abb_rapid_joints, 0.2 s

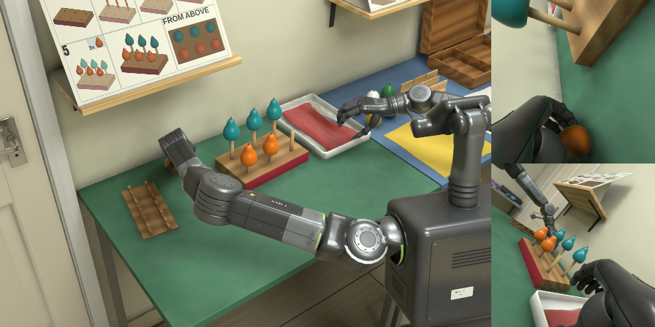R joints 111 30 -96 76 156 -33 -69, 644 33 95, 15 56 -82, 17 80 58, 62, tips 15 8 124, 21 85 125, 4 85 125, -13 86 121, -27 88 109. L joints -45 116 44 61 131 -35 -75, 667 576 23, 35 41 -84, -73 68 3, 42, tips 15 -18 124, 21 -74 125, 4 -76 125, -13 -71 122, -28 -72 109. Torso joints 110. Base. Camera -673 643 1083, 77 -16 -62, -21 -98 0
T_ROB_R: MoveAbsJ [111.2,29.7,-96.1,76.1,156.2,-33.5,-68.8], vmax, fine, tool0;
T_ROB_R: g_MoveTo 62.1;
T_ROB_R: Set_thumb [15.4,8.0,124.5];
T_ROB_R: Set_index [21.3,85.2,125.4];
T_ROB_R: Set_middle [3.7,85.1,125.5];
T_ROB_R: Set_ring [-12.5,85.6,121.4];
T_ROB_R: Set_little [-27.2,88.0,109.0];
T_ROB_L: MoveAbsJ [-44.7,116.5,44.1,61.4,130.6,-35.5,-75.3], vmax, fine, tool0;
T_ROB_L: g_MoveTo 42.0;
T_ROB_L: Set_thumb [15.3,-18.0,124.3];
T_ROB_L: Set_index [20.9,-74.2,125.2];
T_ROB_L: Set_middle [3.8,-75.8,125.4];
T_ROB_L: Set_ring [-12.7,-70.6,121.6];
T_ROB_L: Set_little [-27.7,-72.1,109.0];
Set_torso [110.2];
Set_base [0.0,0.0,0.0];

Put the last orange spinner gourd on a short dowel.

T_ROB_R: g_MoveTo 62.7;
T_ROB_R: Set_thumb [15.4,7.2,124.4];
T_ROB_R: Set_index [21.3,85.3,125.5];
T_ROB_R: Set_middle [3.7,85.3,125.5];
T_ROB_L: g_MoveTo 26.7;
T_ROB_L: Set_thumb [16.2,-28.7,122.3];
T_ROB_L: Set_index [20.9,-67.5,124.4];
T_ROB_L: Set_middle [3.9,-69.8,124.4];
T_ROB_L: Set_ring [-12.7,-68.6,121.6];
T_ROB_L: Set_little [-27.7,-70.1,109.0];
Set_base [-0.1,-0.1,0.0];
